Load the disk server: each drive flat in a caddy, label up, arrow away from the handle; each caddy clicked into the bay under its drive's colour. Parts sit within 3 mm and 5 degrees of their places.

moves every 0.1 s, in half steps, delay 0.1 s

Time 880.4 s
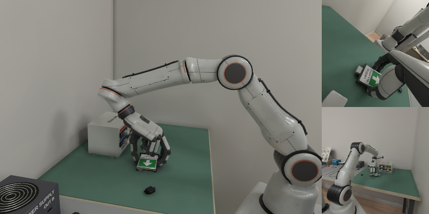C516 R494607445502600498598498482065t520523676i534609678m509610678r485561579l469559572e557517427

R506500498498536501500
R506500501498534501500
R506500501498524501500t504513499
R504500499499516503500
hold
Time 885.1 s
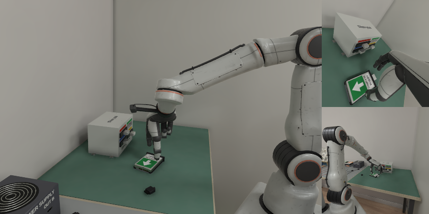C516 R499600454503600502473499596089t521511677i533622678m509622678r486557594l469555584e607496414

R506496505501464502500
R503498505501464502500
R504498507501462502500
R504500507498462501500
R504500507498462501500
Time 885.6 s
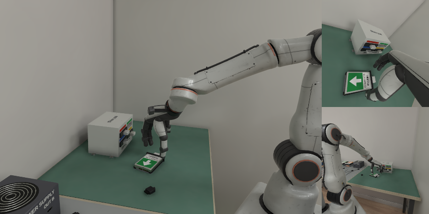C516 R500600455502600503441499580089t521511677i533622678m509622678r486557594l469555584e617495413

R504500507499464503500
R506502505501468502500
R505504504500472500500
R502504503498480501500
R502502503499486503500
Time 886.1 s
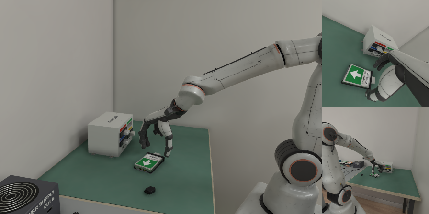C516 R500601457501600503420499560089t521511677i533622678m509622678r486557594l469555584e621495412

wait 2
R501498502
hold
R501500502
R504506507500498500500
R507514510
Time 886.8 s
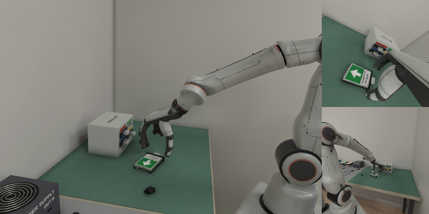C516 R501601457500600503418498558089t521511677i533622678m509622678r486557594l469555584e621495411

R506520508499498498500
R503522505
R502520503
R501516502
R501508502
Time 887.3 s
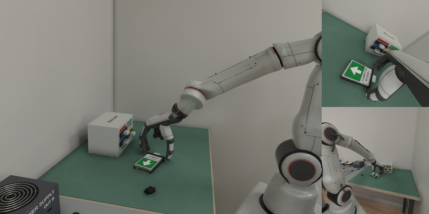C516 R501606459501600503418499557089t521511677i533622678m509622678r486557594l469555584e618495412

R502502499
R502500499
hold
Rt500503500i500498500m500497500
Rt500509500i500492500m500492500
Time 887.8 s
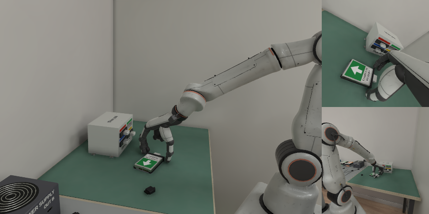C516 R501607459501600503418499557088t521512677i533622678m509621678r486557594l469555584e618495412

Rt500512500i500489500m500488500
Rt500511500i500489500m500488500
Rt500498500i500501500m500488500
Rm500488500
Rm500488500
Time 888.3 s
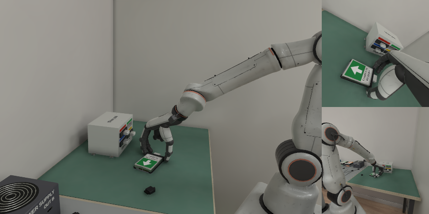C516 R501607459501600503418499557072t521516677i534617678m509602678r486557594l469555584e618495412

Rm500488500
Rm500488500
Rm500488500
Rt501517498i500493499m499496497r500500498l501501499
Rt502535495i499485498m499492494r500500496l501501496
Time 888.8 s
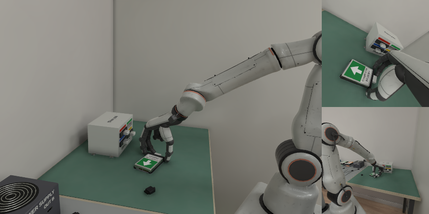C516 R501607459501600503418499557066t521515677i534615678m509589679r486557593l469555584e618495412

Rt503547491i498481498m499486492r500500496
Rt503542492m499483492r500500496l501501496
Rt504543491i498477497m499479492r500500496l501501497
Rm499478491r500500496l501501497
Rr500501496l500501497
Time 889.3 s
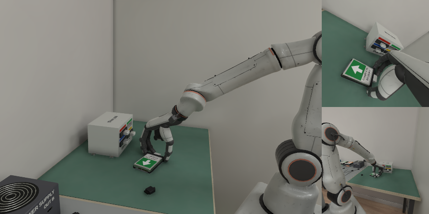C516 R501607459501600503417499556062t521519677i533614678m509591678r486557587l470557578e618495412

Rm499479491r500501496l500501497
R503496501
R504488502497500502500t503544490r499501496l500501497
R502480503493500504500
R502476503492500506500
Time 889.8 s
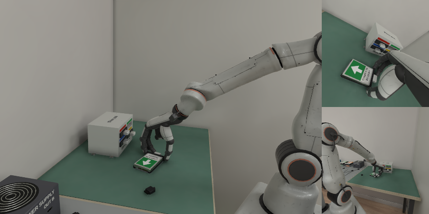C516 R502606459499600500418499557062t521519677i533614678m509591678r486558581l469559573e619495412

R502476503492500506500m499480492r500502499l500501499
R501484502
R500492500
Rr499502499
hold
